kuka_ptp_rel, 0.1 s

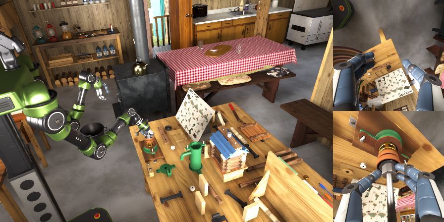R joints -28 24 78 -41 -85 -79, 653 -5 156, 34 16 -93, -38 92 1, 30, tips 0 -24 145, 12 23 145, -12 24 146. L joints 18 13 134 -13 -96 -157, 519 372 375, 29 -1 -96, 69 69 21, 62, tips 0 40 145, 12 -39 146, -12 -39 147. Torso joints 719. Base. Camera 77 -1214 1190, 44 72 -54, 83 -56 -7

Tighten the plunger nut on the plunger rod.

R: PTP_REL {A1 2.50, A2 -0.35, A3 0.52, A4 8.65, A5 5.54, A6 -13.20}
R: GRIP(38.7)
L: GRIP(62.6)
